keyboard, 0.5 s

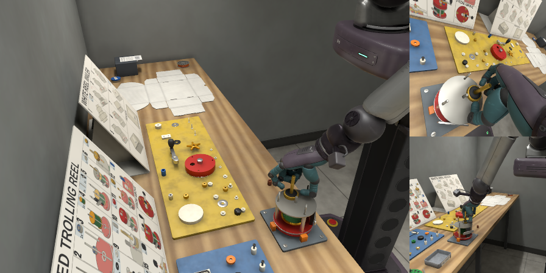R 196 530 589, -3 100 -5, -88 0 48, 22, tips 16 21 106, 17 73 108, 6 43 74, -10 41 65, -22 40 59. Base. Camera 614, -1 53 85, 100 3 0

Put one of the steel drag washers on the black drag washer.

> r40
